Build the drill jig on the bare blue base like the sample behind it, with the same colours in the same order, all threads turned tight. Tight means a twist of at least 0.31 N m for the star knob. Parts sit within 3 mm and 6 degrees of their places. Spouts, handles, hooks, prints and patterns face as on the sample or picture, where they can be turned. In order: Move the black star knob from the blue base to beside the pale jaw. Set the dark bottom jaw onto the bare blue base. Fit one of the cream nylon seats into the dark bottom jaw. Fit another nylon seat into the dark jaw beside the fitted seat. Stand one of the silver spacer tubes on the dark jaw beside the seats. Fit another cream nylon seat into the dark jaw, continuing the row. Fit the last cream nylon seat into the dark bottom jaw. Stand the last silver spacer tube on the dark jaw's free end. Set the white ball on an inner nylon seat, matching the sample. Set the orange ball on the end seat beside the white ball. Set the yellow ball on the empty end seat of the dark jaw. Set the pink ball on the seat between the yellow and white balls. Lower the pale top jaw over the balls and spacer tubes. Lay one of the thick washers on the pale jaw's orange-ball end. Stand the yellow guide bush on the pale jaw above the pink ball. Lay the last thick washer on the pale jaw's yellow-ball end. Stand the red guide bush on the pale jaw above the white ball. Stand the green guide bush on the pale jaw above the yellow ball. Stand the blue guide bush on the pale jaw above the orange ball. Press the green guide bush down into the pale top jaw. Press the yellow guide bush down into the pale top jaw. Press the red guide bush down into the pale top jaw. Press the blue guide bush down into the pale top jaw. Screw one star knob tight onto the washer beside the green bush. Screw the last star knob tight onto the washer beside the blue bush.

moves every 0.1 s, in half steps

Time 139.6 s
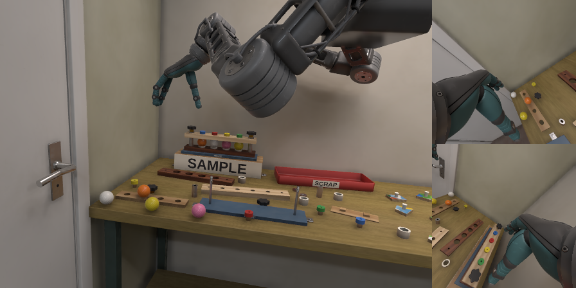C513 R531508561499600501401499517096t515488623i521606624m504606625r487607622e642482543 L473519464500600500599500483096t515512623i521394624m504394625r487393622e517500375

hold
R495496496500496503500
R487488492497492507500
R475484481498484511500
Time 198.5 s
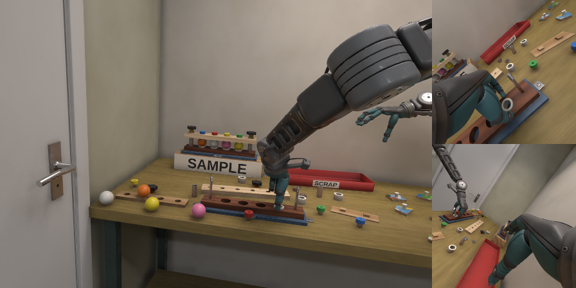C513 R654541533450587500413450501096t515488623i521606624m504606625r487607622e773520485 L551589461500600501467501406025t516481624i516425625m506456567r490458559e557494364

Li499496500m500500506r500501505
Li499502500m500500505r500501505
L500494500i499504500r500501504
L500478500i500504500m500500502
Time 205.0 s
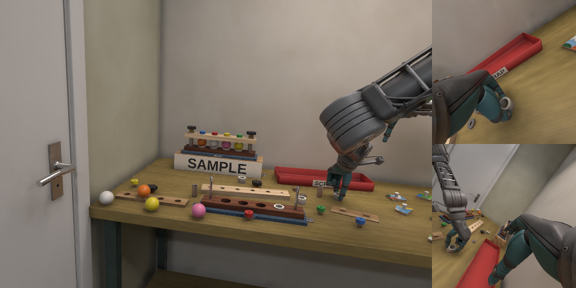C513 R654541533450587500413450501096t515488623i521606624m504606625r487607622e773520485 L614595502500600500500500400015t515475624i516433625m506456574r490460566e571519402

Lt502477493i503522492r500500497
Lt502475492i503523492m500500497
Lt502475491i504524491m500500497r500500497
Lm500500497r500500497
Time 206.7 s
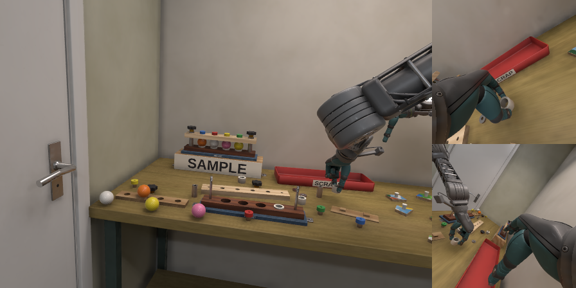C513 R654541533450587500413450501096t515488623i521606624m504606625r487607622e773520485 L609586499500600501506501400013t515473624i516434625m506455562r490457555e567515397

L413462456500482500500e465458439
L405474452500482500500
L404484450500482500500
L402488452500482500500
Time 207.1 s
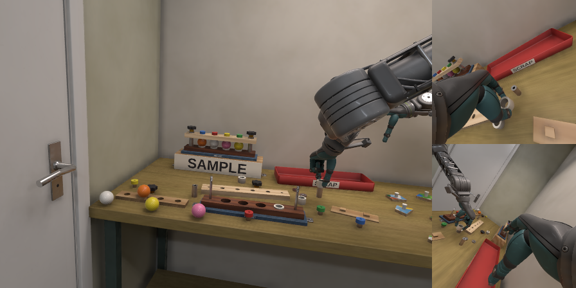C513 R654541533450587500413450501096t515488623i521606624m504606625r487607622e773520485 L593580491500600500517500401013t515473624i516434625m506455562r490457555e561508384

L402492452500482500500
L402496452500482500500
L402498452498482501500e489466446
L402500452500482500500e493466451
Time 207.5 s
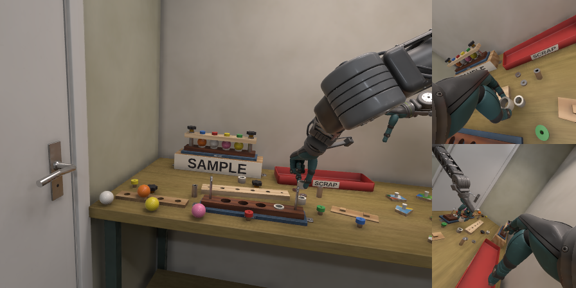C513 R654541533450587500413450501096t515488623i521606624m504606625r487607622e773520485 L571579480500600501530501405013t515473624i516434625m506455562r490457555e559502372

L402500452500482500500t504475492e495468455
L403504449500482500500
L405506452500482500500
L411510457500484500500
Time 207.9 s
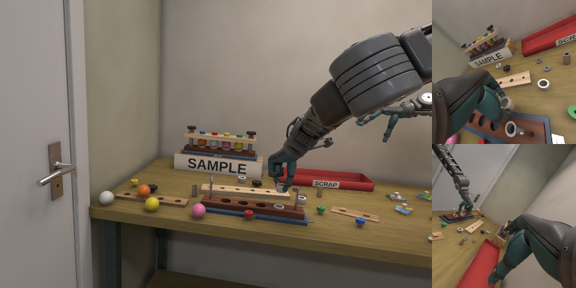C513 R654541533450587500413450501096t515488623i521606624m504606625r487607622e773520485 L552579470500600501542501409013t515473624i516434625m506455562r490457555e558496363

L425514463500486500500
L443522472498488501500
L459526477498490501500
L479528491500494500500
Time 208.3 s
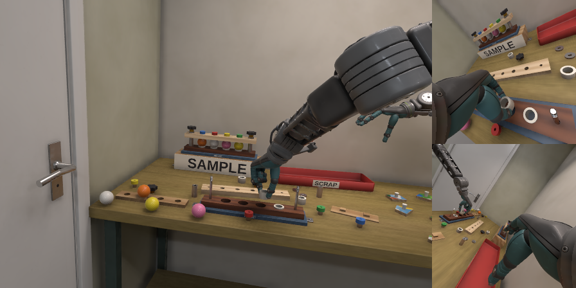C513 R654541533450587500413450501096t515488623i521606624m504606625r487607622e773520485 L539583464500600500550500413013t516473624i516434625m506455562r490457555e559495360

L492524496
L500516500
L500508500
hold
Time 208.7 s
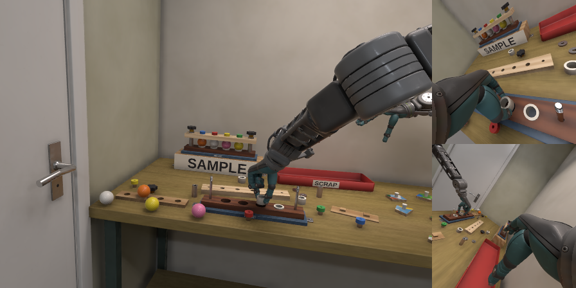C513 R654541533450587500413450501096t515488623i521606624m504606625r487607622e773520485 L538586463500600501551501414013t516473624i516434625m506455562r490457555e559497361

hold
hold
L498502501
L497504500
L497508500
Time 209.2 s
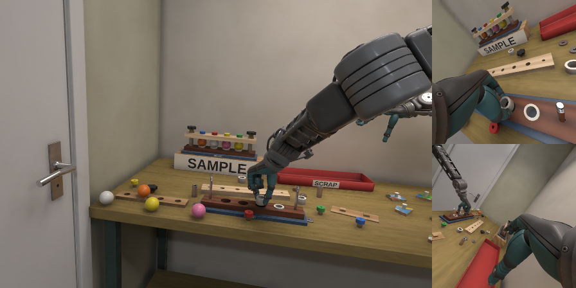C513 R654541533450587500413450501096t515488623i521606624m504606625r487607622e773520485 L538587463500600501551501414013t516473624i516434625m506455562r490457555e559497361

L500510500
L500510500
L500508500
hold
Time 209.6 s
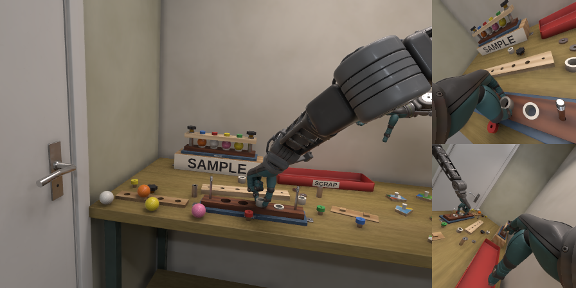C513 R654541533450587500413450501096t515488623i521606624m504606625r487607622e773520485 L538589463500600501551500414013t516473624i516434625m506455562r490457555e559498361

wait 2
L500502500
L500504500
hold
L500506500t503481494i502518494
Lt501493499i501506499
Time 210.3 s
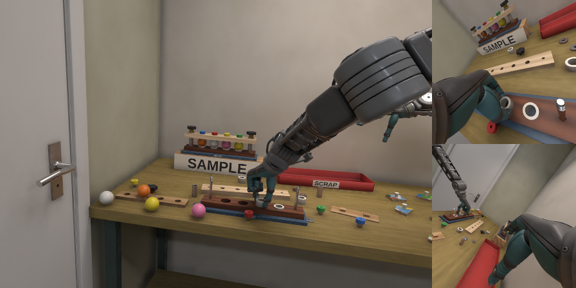C513 R654541533450587500413450501096t515488623i521606624m504606625r487607622e773520485 L538589463500600501551501414014t516474624i516435625m506455562r490457555e560498362

Lt500501500i500499500
Lt499502500i500496500
Lt500504499i500494500
Lt500507500i500491501m500501505r500502505
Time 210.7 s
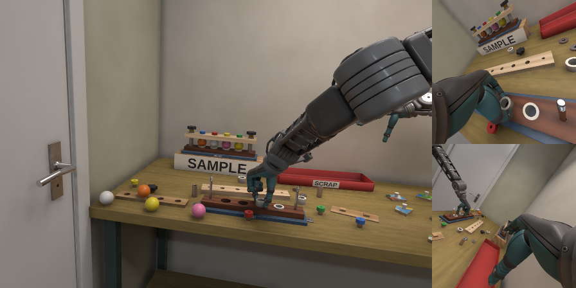C513 R654541533450587500413450501096t515488623i521606624m504606625r487607622e773520485 L538589463500600501551501414018t516477624i516432625m506455562r490457556e560498362

Lt499508501i499490501m500502507r500503506
L502504499t499506501i498489501m500501508r500502507
Li498489500m500500506r500500506
Li499492500m500500505
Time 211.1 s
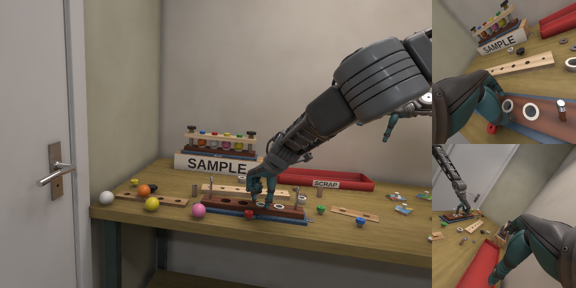C513 R654541533450587501413450501096t515488623i521606624m504606625r487607622e773520485 L538589463500600501551501414029t515483624i515421625m506457572r490460564e560498362

L502502499
L503484498t500495499i501504500r500500501e495486496
L508464501502502499500t501486498i502514499m500500498r500500498
L524444517502506496500t501479496i502521497m500500497r500500497
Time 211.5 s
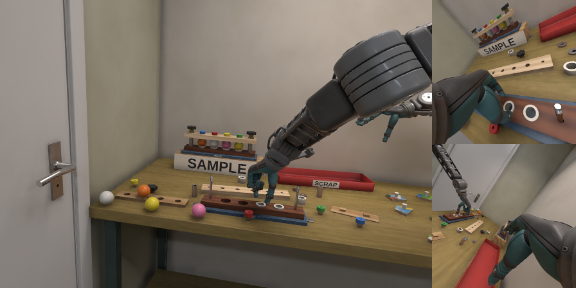C513 R654541533450587500413450501096t515488623i521606624m504606625r487607622e773520485 L539585463500600501550501413016t515474623i516428625m506457573r490459564e559496361

L546442534503512493500t502476493i502524494m500500497r500500497
L566450549503514490500t499505501i499498501m500500502r500500502
L578462555503514490500t499514504i498489503m500500502
L586474559503514490500m500500502
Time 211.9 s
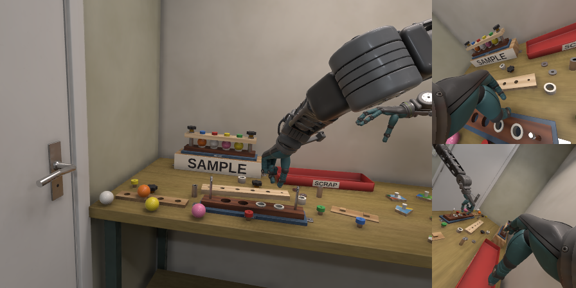C513 R654541533450587500413450501096t515488623i521606624m504606625r487607622e773520485 L552575473506600503542500409014t515473624i515432625m507457573r490459565e557495363

L587482561503514490500m500500501e493512546
L587490561503514490500e495514552
L587492561503514490500t500501500e498518556
L590496561503514490500e503526559
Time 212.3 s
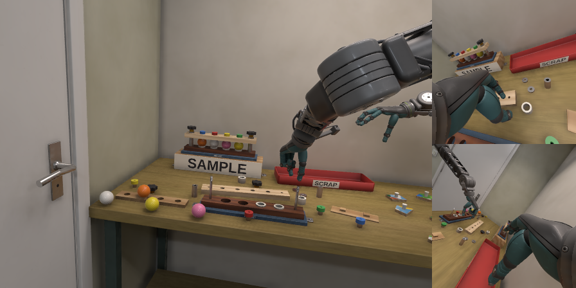C513 R654541533450587501413450501096t515488623i521606624m504606625r487607622e773520485 L570573486513599504533499406018t515477624i515429625m507457574r490459566e557498373

L588498563503514490500e506526560
L587502561504512492500e509526562
L583504559504512492500
L579508552503512493500
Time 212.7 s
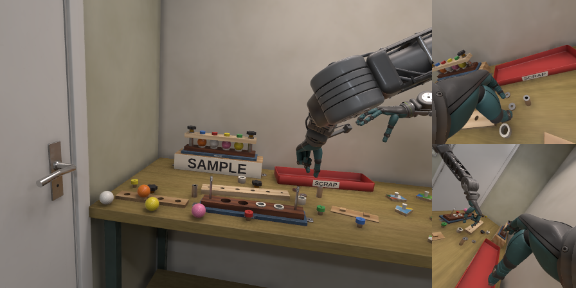C513 R654541533450587501413450501096t515488623i521606624m504606625r487607622e773519485 L586573496518598505525500403018t515477624i515429625m507457574r490459566e558503385

L568512548503512493500
L553520536503510493500
L537526525501506494500
L519526513500504497500
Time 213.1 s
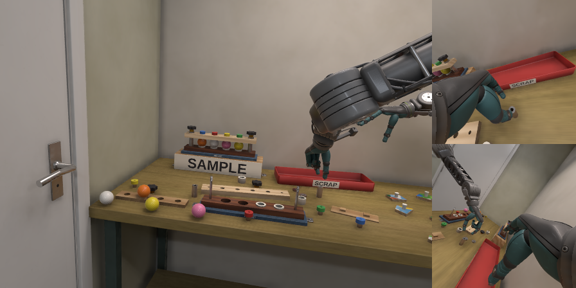C513 R654541533450587501413450501096t515488623i521606624m504606625r487607622e773519485 L598577505523597504519500402018t515477624i515429625m507457574r490459566e561508394

L508522504
L500516500
L500510500
hold
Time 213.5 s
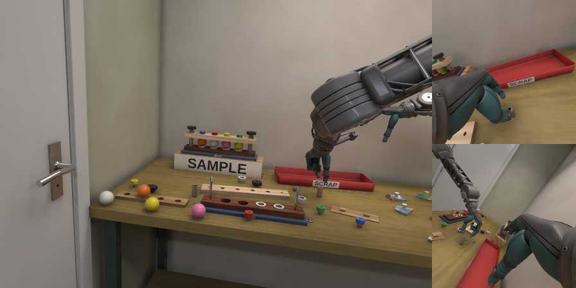C513 R654541533450587500413450501096t515488623i521606624m504606625r487607622e773519485 L598580505524597504518500402018t515477624i515429625m507457574r490459566e563509395

hold
L499500498
hold
hold
L500516500
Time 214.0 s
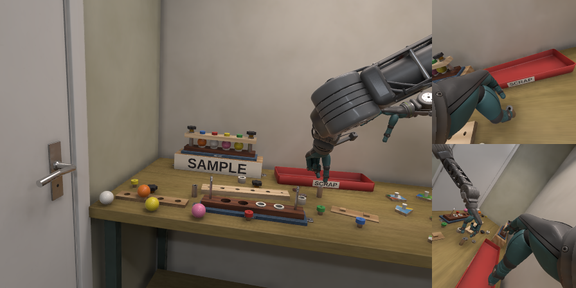C513 R654541533450587500413450501096t515488623i521606624m504606625r487607622e773519485 L598581505523597504518500402018t515477624i515429625m507457574r490459566e563509395

L500534500
L500546500499502498500
L501544502t500495500i500504500
L500536500
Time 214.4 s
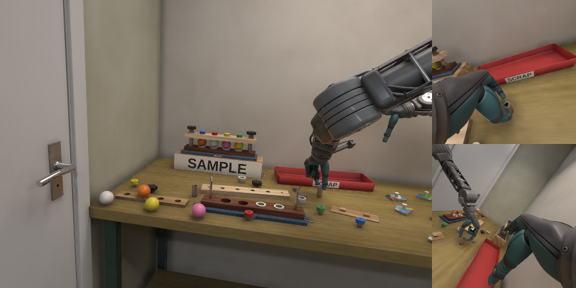C513 R654541533450587501413450501096t515488623i521606624m504606625r487607622e773519485 L598588505524597504517500401017t515476624i515430625m507457574r490459566e565512397

L502526499t500495500i500504500e503506505
L499514498t500496500i500504500
Lt500496500i500504500
L500500500t500496500i500505500
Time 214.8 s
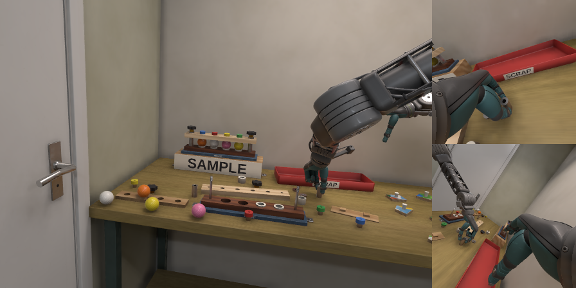C513 R654541533450587500413450501096t515488623i521606624m504606625r487607622e773520485 L598592505524597504517500401009t515470624i515435625m507457574r490459566e565513397

Lt500496500i501505500
L500502500t500496500i501505500
Lt500495498i501505498
Lt501485495i502514495m500500498r500500498
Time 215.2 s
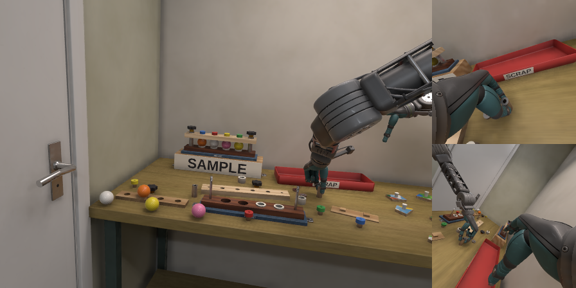C513 R654541533450587500413450501096t515488623i521606624m504606625r487607622e773520485 L598592505524597504517500401005t515468625i516438626m507457574r490459566e565513397

Lt502477491i503522491m500500497r500500497
Lt503476490i504523490m500500497
Lt503475490i504523490m500500497r500500497
Lm500500497r500500497
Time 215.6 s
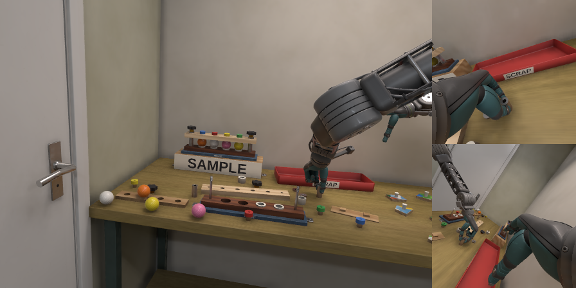C513 R654541533450587500413450501096t515488623i521606624m504606625r487607622e773520485 L598592505524597504517500401003t515466624i516439625m507457571r490459562e565513397

L500488500500498500500t503476491i504524490m500500497
L500466500m500500497r500499497
L497438495502494499500
L489414488502490499500t503476490m500500497r500499497
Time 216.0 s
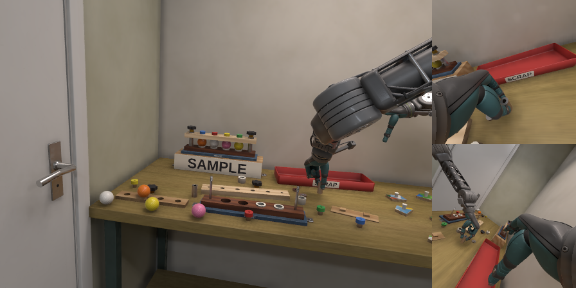C513 R654541533450587500413450501096t515488623i521606624m504606625r487607622e773520485 L598586505524597505519500402003t515466624i515439625m507457567r490458559e564511395

L479402473500486500500
L467402457500484500500m500500497r500499498e471456445
L456414441500484500500e472452429
L445430426500484500500e477450416
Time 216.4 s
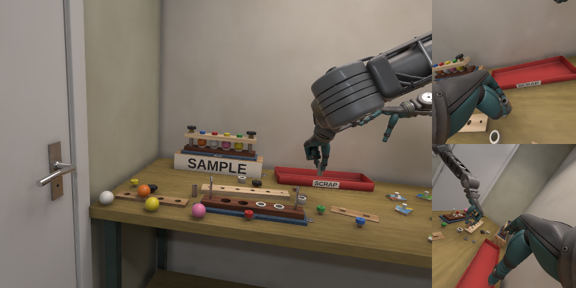C513 R654541533450587500413450501096t515488623i521606624m504606625r487607622e773520485 L592567497523597508529501404003t515466624i516439625m507456564r490457556e559504384

L440448418500484500500m500499499
L435464411499484498500
L433478408499484498500
L430486408500484500500
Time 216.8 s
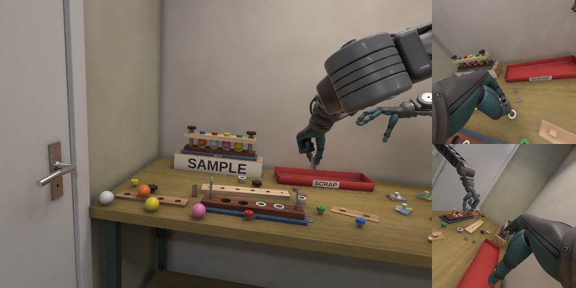C513 R654541533450587500413450501096t515488623i521606624m504606625r487607622e773520485 L579559479523597510540501408003t515466624i516439625m507456563r490457556e557495364

L434494410500486500500
L438500416500488500500
L448510429500488500500
L459520446500490500500
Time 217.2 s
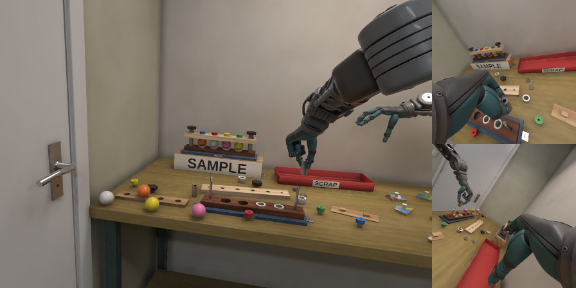C513 R654541533450587500413450501096t515488623i521606624m504606625r487607622e773520485 L568558464521597512547501412003t515466624i516439625m507456563r490457556e561487347

L476526466499492498500
L488528484
L498522497
L500514500
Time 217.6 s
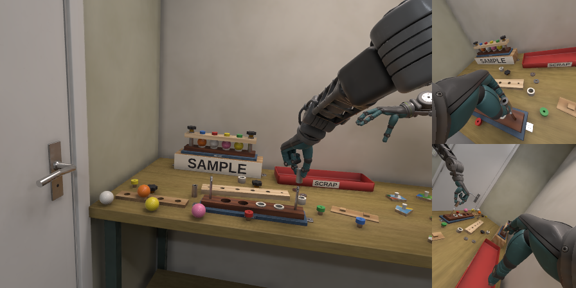C513 R654541533450587500413450501096t515488623i521606624m504606625r487607622e773520485 L563563458521597513551500414003t515466624i516439625m507456563r490457556e563486345

L501506502
hold
hold
hold
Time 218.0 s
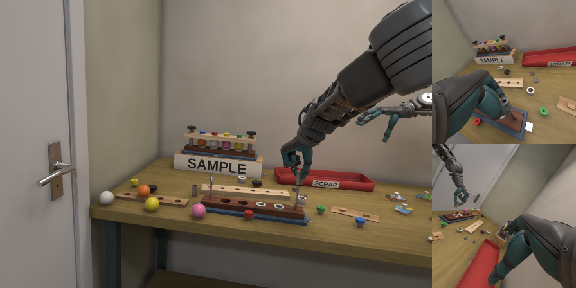C513 R654541533450587500413450501096t515488623i521606624m504606625r487607622e773520485 L564564458521597513551500414003t515466624i516439625m507456563r490457556e563487345

L500500500501500502500
L499502498504500502500
L498504497505500504500
L498508497504500502500
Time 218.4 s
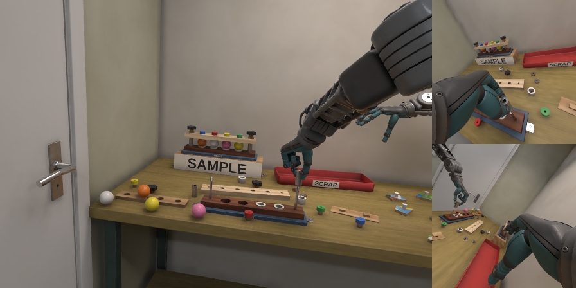C513 R654541533450587500413450501096t515488623i521606624m504606625r487607622e773520485 L563565458520597515551503414003t515466624i516439625m507456563r490457556e563487344

L499510498
L500510500
L500510500
L500510500
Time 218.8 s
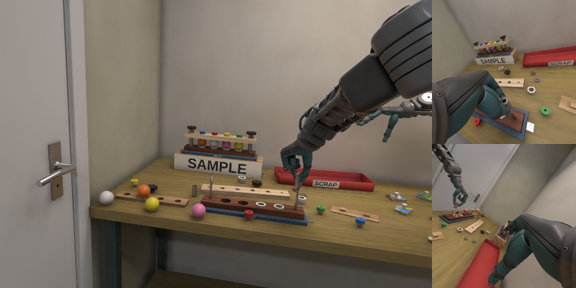C513 R654541533450587500413450501096t515488623i521606624m504606625r487607622e773520485 L563567458520597516551504414003t515466624i516439625m507456563r490457556e563488344

L500510500
L500510500e496498505
L500510500
L500508500
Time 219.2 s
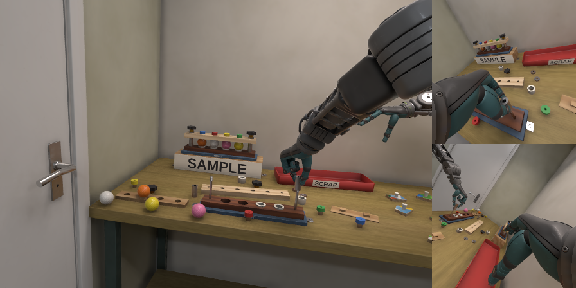C513 R654541533450587500413450501096t515488623i521606624m504606625r487607622e773520485 L563569458520597516551504414003t515466624i516439625m507456563r490457556e563488345

L500510500
L500510500t504477491
L500510500
hold
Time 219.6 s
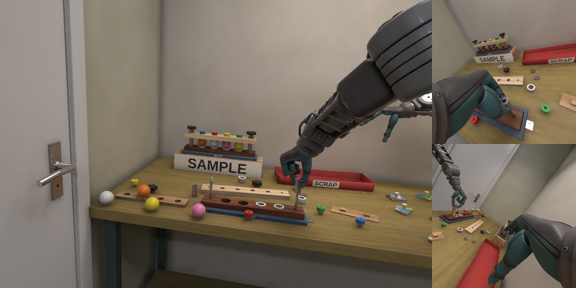C513 R654541533450587500413450501096t515488623i521606624m504606625r487607622e773520485 L563571458520597516551504414003t516466624i516439625m507456563r490457556e563489346

hold
hold
L500514500
L500528500
L501538502
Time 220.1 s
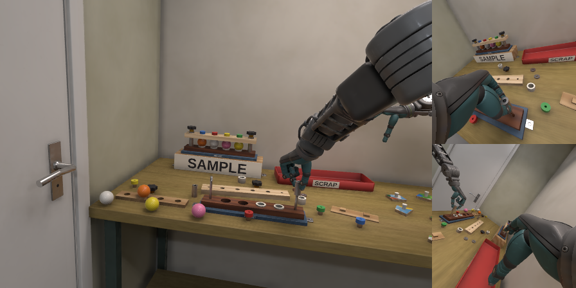C513 R654541533450587500413450501096t515488623i521606624m504606625r487607622e773520485 L563574458520597516551504414003t516466624i516439625m507456563r490457556e563490346

L500538500
L500538500
L500538500
L501532502
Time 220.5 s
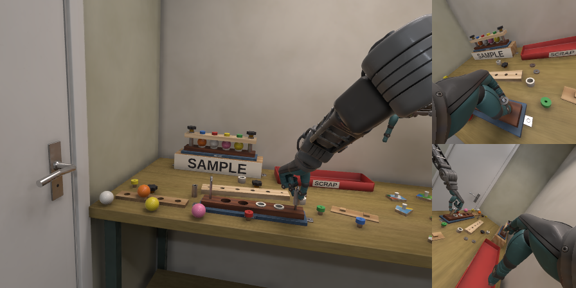C513 R654541533450587501413450501096t515488623i521606624m504606625r487607622e773520485 L563581458520597516551504414003t516466624i516439625m507456563r490457556e564494348

L502524499t502482493i503518493
L500512500t501494498i501506498
Lt500501500i500499500
Lt500503500i500497500
